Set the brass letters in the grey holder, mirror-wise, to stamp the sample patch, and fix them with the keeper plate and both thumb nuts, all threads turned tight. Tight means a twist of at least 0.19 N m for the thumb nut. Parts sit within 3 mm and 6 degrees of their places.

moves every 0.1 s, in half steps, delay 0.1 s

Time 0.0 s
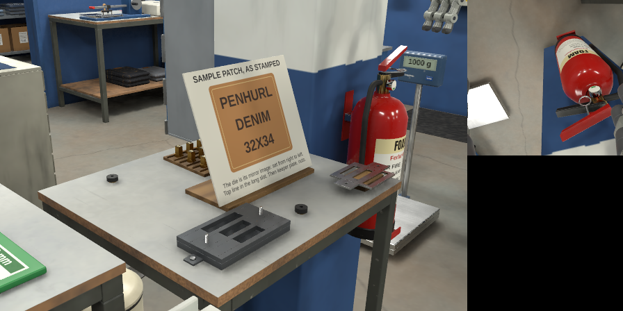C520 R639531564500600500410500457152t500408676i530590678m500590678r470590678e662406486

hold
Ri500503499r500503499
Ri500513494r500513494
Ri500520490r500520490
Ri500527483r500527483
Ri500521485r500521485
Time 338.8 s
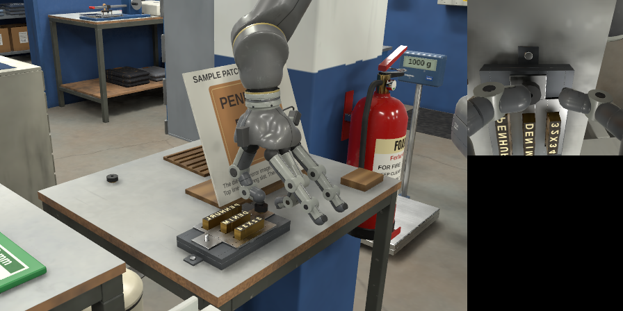C520 R518599456509599491573487432027t500473658i530625657m500523660r470625657e568451480

R519508481
R511508476
R501508470t500499502
R489508472
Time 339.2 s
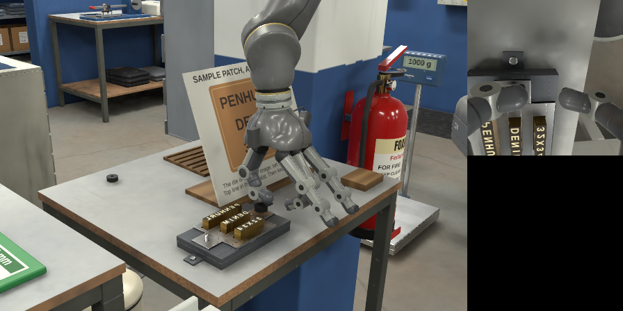C520 R521599452509599492572487432028t500472658i530625657m500523660r470625657e568450477

R481508479t500499502
R478508489t500499502
R476508499
R476508509
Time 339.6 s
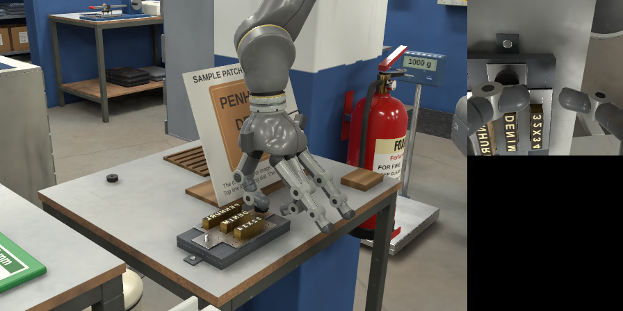C520 R517599449510599491572487432026t500474658i530625657m500523660r470625657e564451477

R483506517
R491506524
R501506526t500496503
R513506524
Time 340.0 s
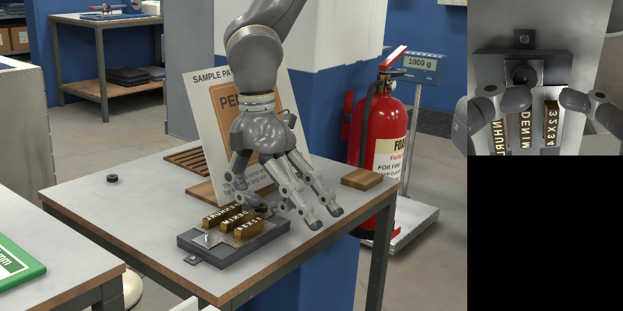C520 R514599453510599491572487432024t500476657i530625657m500523660r470625657e565453479

R521506519t500495503
R526506509
R526506497t500496503
R520508491
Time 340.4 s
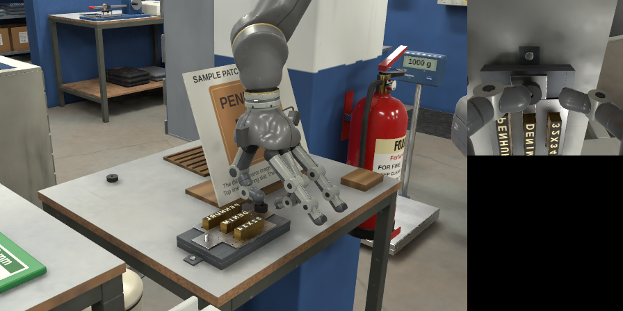C520 R517599456509599491573487432027t500473658i530625657m500523660r470625657e568451479

R512508492
Rt500499503
hold
Rt500500502
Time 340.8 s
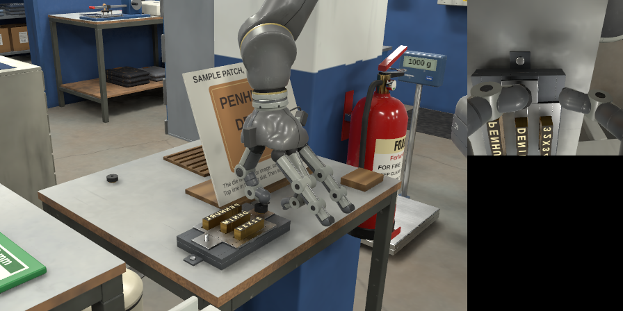C520 R519599455509599492572488432028t500472658i530625657m500523660r470625657e568451479

R508508492t500500502
R513508486
R511508478t500501502
R503508472
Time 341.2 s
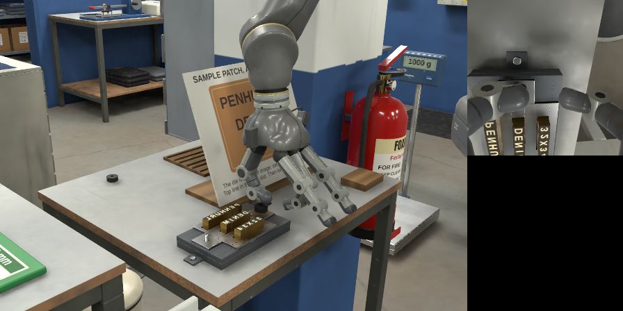C520 R520599453509599492572488432027t500473659i530625657m500523660r470625657e568450478

R491508474
R483508481
R478508491t500499501
R476508499
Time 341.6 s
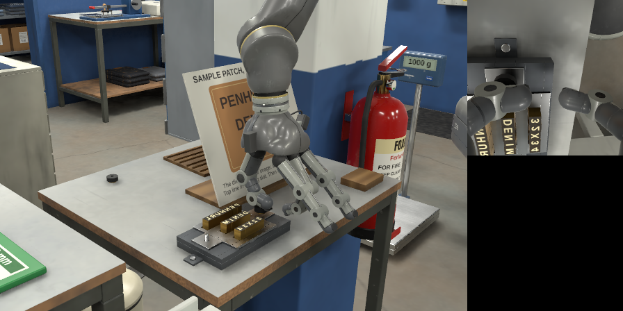C520 R518599449510599492572487432024t500476658i530625657m500523660r470625657e565451477

R476506509t500497502
R483504519t500496502
R491504526t500495503
R503504528t500494503
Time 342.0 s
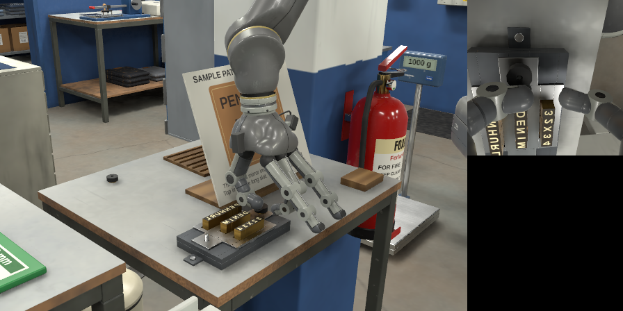C520 R514600451510599491572487432023t500477657i530625657m500523660r470625657e564453479

R513506524t500494503
R521506517t500494503
R524506509
R526506501t500495503
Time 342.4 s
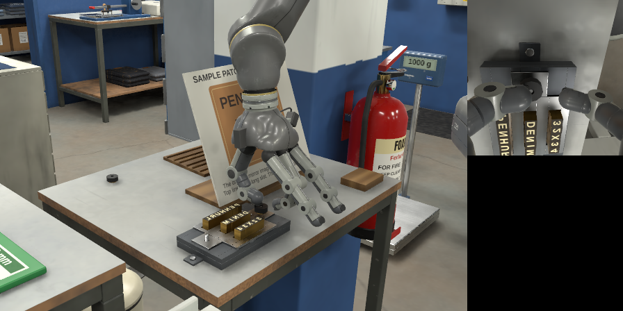C520 R516599455510599491573487432026t500474657i530625657m500523660r470625657e567452480

R526506491
R521508481
R511508476
R501508472t500499502
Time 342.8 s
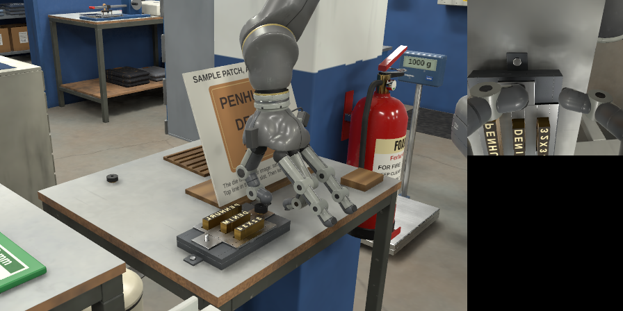C520 R521599453509599492572487432029t500471658i530625657m500523660r470625657e568450478

R489508474t500500502
R481508479
R478508489
R476506499t500499503
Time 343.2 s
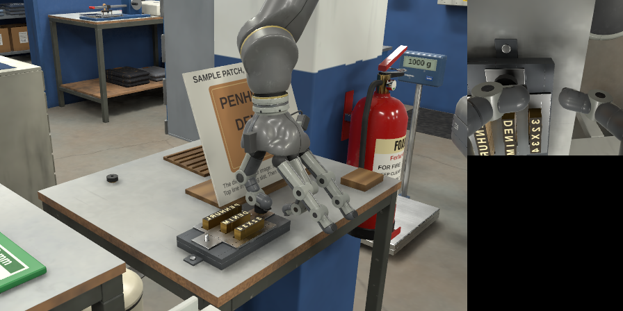C520 R518599449510599492572487432026t500474658i530625657m500523660r470625657e565451476

R478506509
R483506519
R491506524t500496503
R503506528t500495503
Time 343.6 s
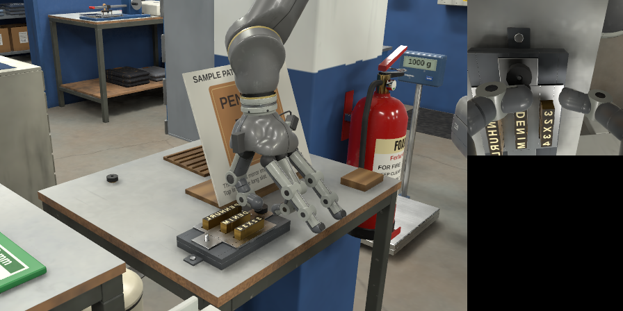C520 R514600451510599491572487432024t500476658i530625657m500523660r470625657e564453478

R513506526
R521506519t500494503
R526508509
R528508499
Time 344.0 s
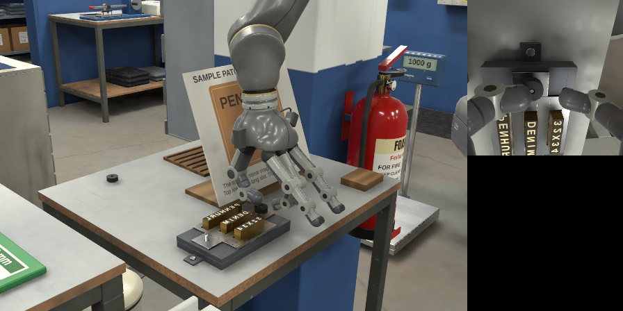C520 R516600456509599491573487432026t500474658i530625657m500523660r470625657e567452480

R526508491
R521508481
R513508476
R501508472t500499502e488510504
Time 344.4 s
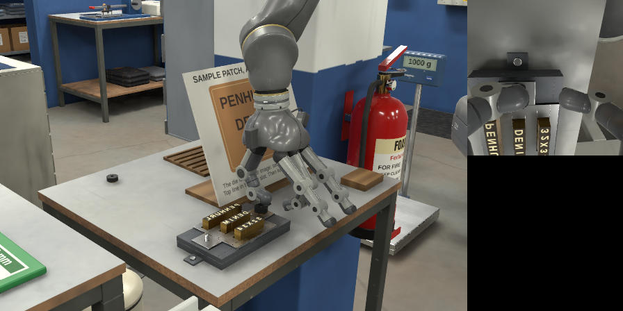C520 R521599453509599492572488432028t500472658i530625657m500523660r470625657e568450478

R491508474e484514507
R481508481t500500502e480514503
R478508489e482516505
R476508499e484516509
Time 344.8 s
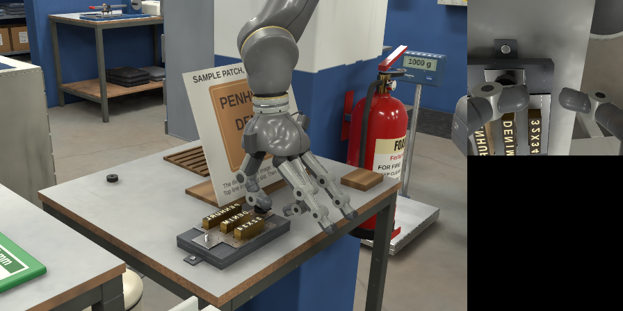C520 R518600449510599491572487432026t500474658i530625657m500523660r470625657e565452478

R476506509e488516510
R481506519e495514514
R491506524e502510514
R503506526t500495503e506506514
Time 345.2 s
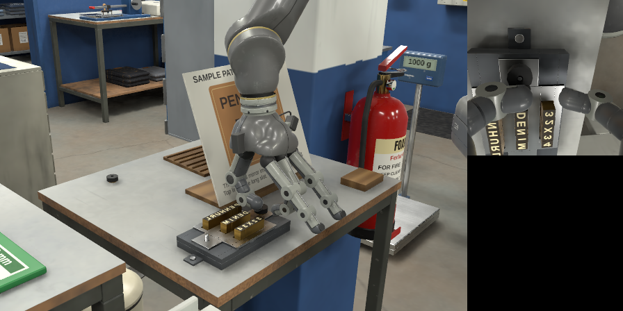C520 R514600451510599491572487432024t500476657i530625657m500523660r470625657e564454479

R513506524e510502514
R521506519t500495503e512500510
R524506509t500495503e510496506
R526506497t500495503e506496502
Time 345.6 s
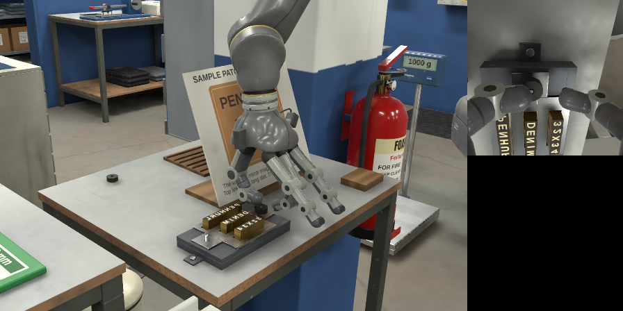C520 R516600455509599491573487432026t500475658i530625657m500523660r470625657e567452481

R520508493e502498500
R512508494e498504500
Rt500499502e496506504
Rt500500502
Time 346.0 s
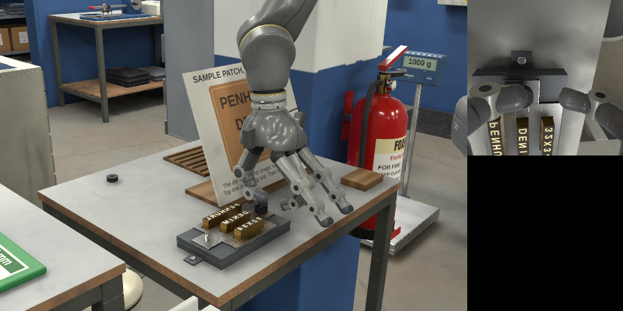C520 R519600455509599492572488432030t500470659i530625657m500523660r470625657e568451480

Rt500501502
R504504498498500498500t500502501
R502494500t500503501
R496490500502494502500
R486494502504486506500t500503499
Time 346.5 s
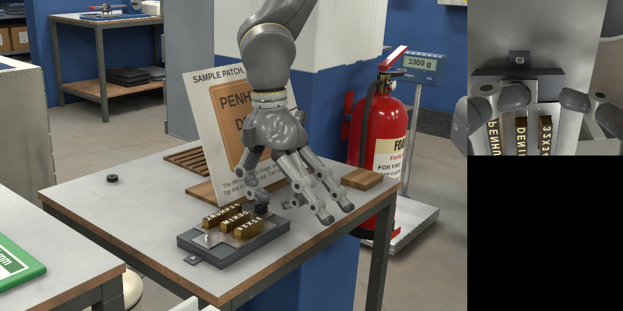C520 R518598455508599492574489433027t500473659i530625657m500523660r470625657e569450479

R484502503506480508500
R484504505506478508500
R484502505506478510500t500500499
R484502505506478510500
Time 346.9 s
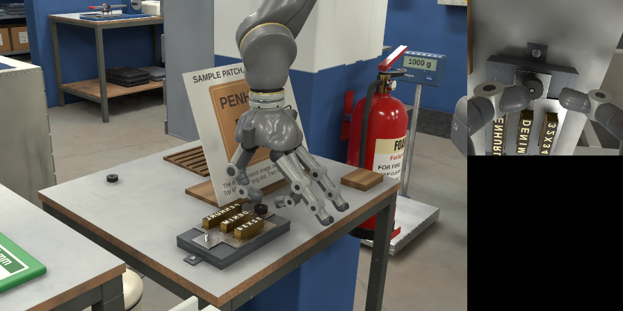C520 R515599456503600498584496446026t500474658i530625657m500523660r470625657e567450477

R488504502504482506500
R494508502
R500510502
R502508500500500502500
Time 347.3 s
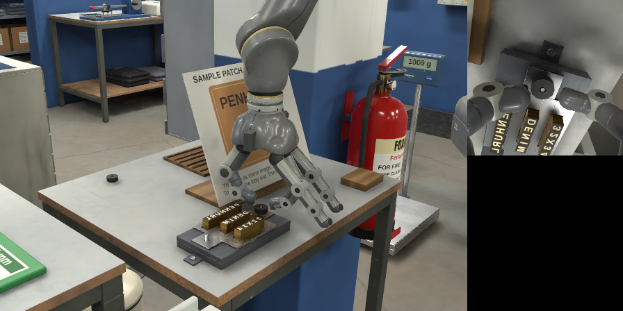C520 R513600457501600500588499453026t500474658i530625657m500523660r470625657e566450476

R500506498
hold
hold
hold
Rt500504500m500496500
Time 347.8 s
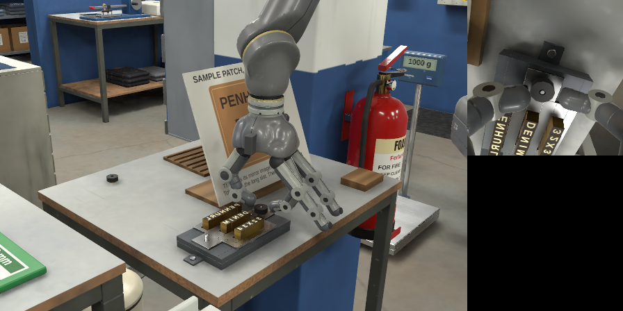C520 R513601456500600500588500453026t500474658i530625657m500523660r470625657e565450476

Rt500505500m500495500
Rm500495500
Rt500499500m500495500
R502500500m500495500
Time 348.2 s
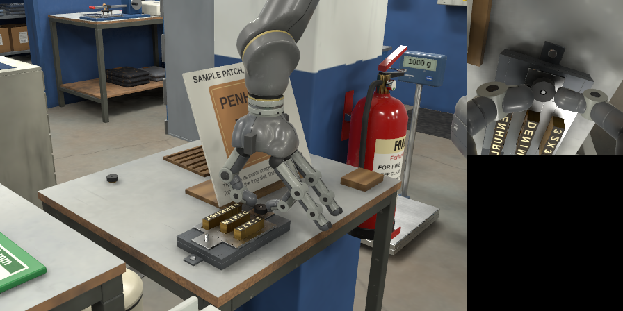C520 R513601457500600500588500453018t500477658i530625657m500518660r470625657e565450476

Rm500495500
Rt500503498i500499501m500497498r500499501
Rt500508496i500495505m500490494r500496504
Rt500512494i500493506m500484490r500493506
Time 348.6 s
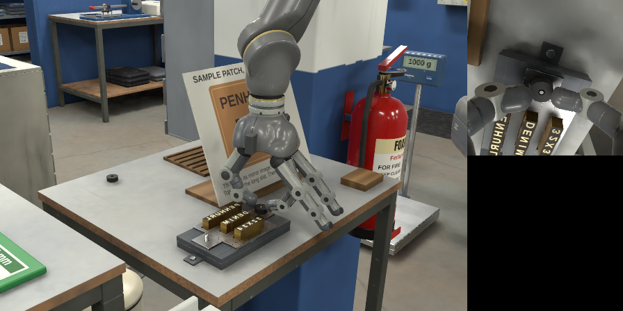C520 R513601456500600500588500453017t500476658i530624658m500516660r470624658e566450476

Rt500513493i500493506m500481488r500491507
Rt500514493i500492506m500480488r500491507
Ri500492506r500494504
Ri500492506r500497502
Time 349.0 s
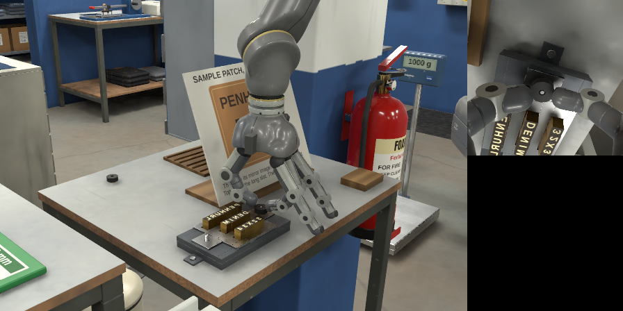C520 R513601457500600500588500453017t500477658i530614666m500517660r470609670e566450476

R500506500i500492505m500479488
R500510500500502500500i500492505
R500512500500514500500
R500512500500528498500i500494503m500479488r500502498
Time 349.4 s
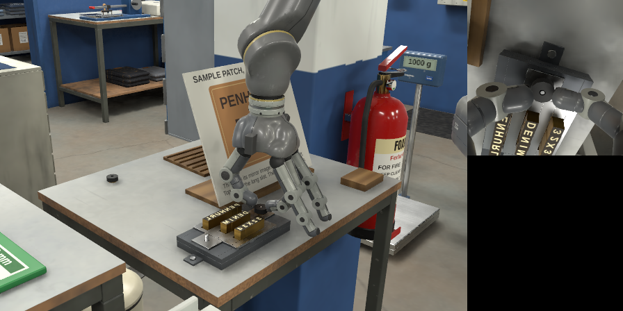C520 R513601456499600500586501449017t500477658i530604672m500517660r470605672e565450476

R500512500500534498500
R500512500500534500500
R500512500500534500500i500496502
R500512500500534498500
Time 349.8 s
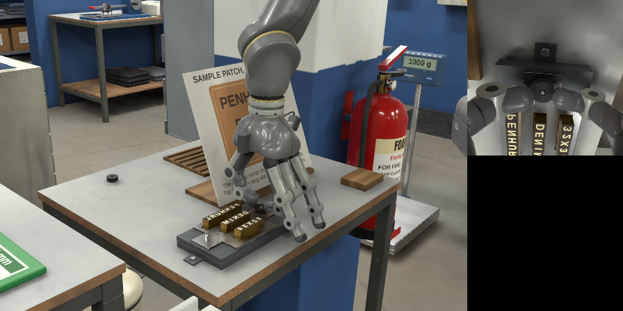C520 R513601456499600500570501429017t500477658i530600674m500517660r470602674e564449473

R500512500498536498500
R500512500498536500500i500497501m500479489
R502512500500534500500
R500512500500534498500
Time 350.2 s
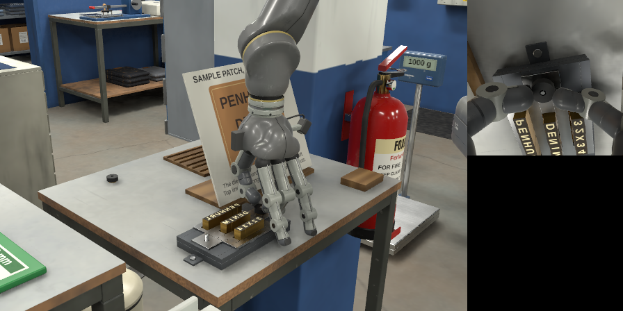C520 R513601456499600500550501413017t500477658i530595676m500517660r470602674e563448470

R500512500500536498500
R500512500500534500500
R502510500498522500500
R502510500498508498500
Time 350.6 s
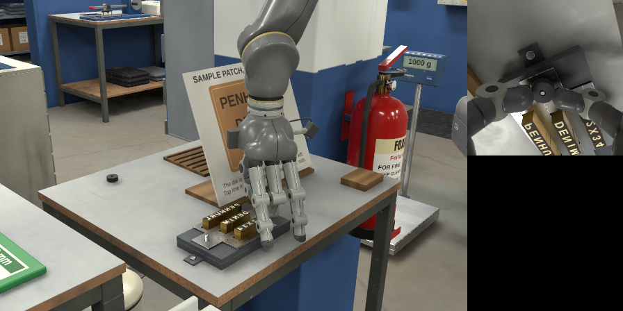C520 R513602456499600500530500405017t500477658i530595676m500517660r470602674e562448468

hold
hold
R500500500500500500500
hold
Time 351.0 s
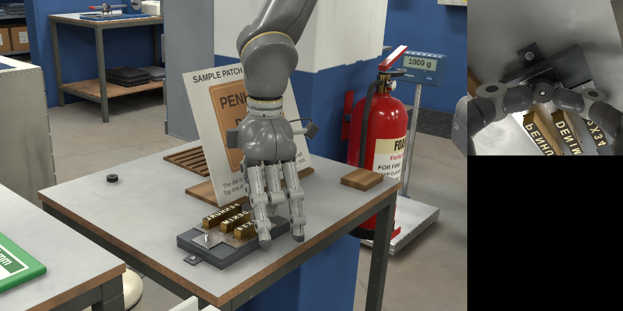C520 R513601456500600500530500405017t500477658i530595676m500517660r470602674e562448469

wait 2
Rt500508496m500487493r500504498
Rt500501499m500497499r500501500
Rt500499500m500501500
Rt500497500m500503500
